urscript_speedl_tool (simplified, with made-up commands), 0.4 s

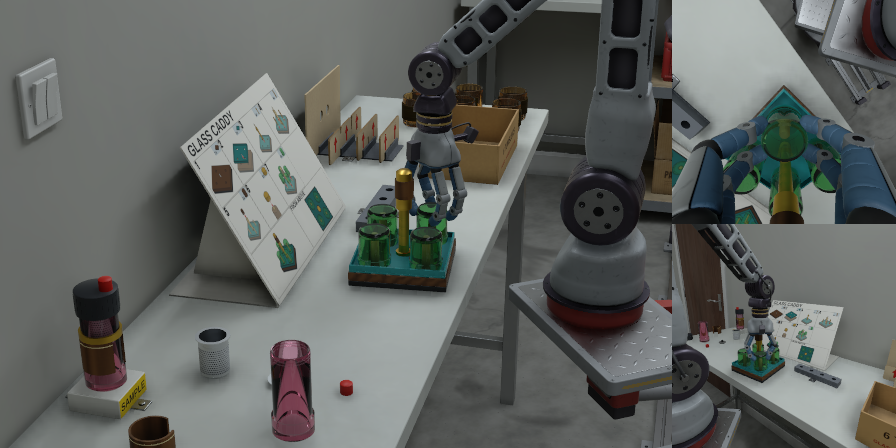R 151 758 1773, -1 100 0, 56 0 -83, 34, tips 19 -25 146, 18 25 146, -18 27 146, -18 -26 146. Base. Camera 1672, -1 40 92, 100 2 0

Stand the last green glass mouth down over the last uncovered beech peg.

speedl(in_tool([-0.001, -0.001, 0.019, 0.00, 0.00, 0.00]), a=5)
rq_move(216)
set_thumb([0.000, 0.000, 0.000])
set_index([0.000, 0.000, 0.000])
set_middle([0.000, 0.000, 0.000])
set_ring([0.000, 0.000, 0.000])
set_base([0.000, 0.000, 0.000])
